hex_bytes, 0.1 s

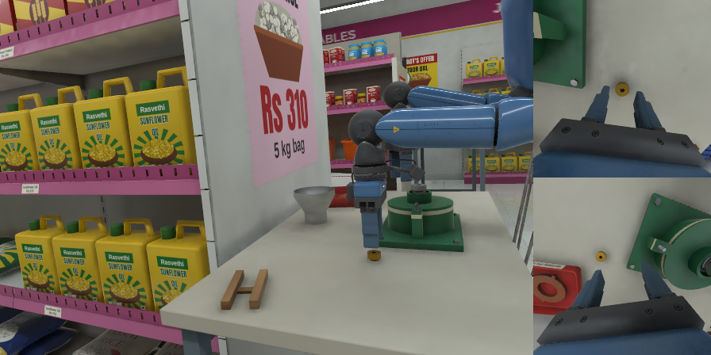R 365 181 1049, 0 100 0, 4 0 -100, 66. L 197 253 743, 0 100 0, -42 0 -91, 44. Base. Camera 1140, -1 14 99, 100 9 0

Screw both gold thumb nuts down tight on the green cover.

8177448D57F980F7924C6800800800800800800886800800800
